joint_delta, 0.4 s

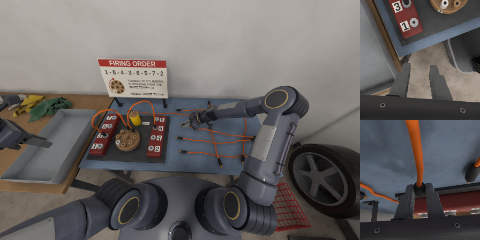R joints 7 51 15 99 27 25 76, 506 -7 42, 12 67 -73, -98 17 0, 16. L joints -20 -28 -47 95 -29 88 -57, 218 498 312, 18 -8 -98, -43 -90 0, 28. Torso joints 494. Base. Head 3 53. Camera 46 4 700, 60 3 -80, 5 -100 0

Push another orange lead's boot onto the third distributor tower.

R156424213447327678801484 L499501499500500500500500 B500500500
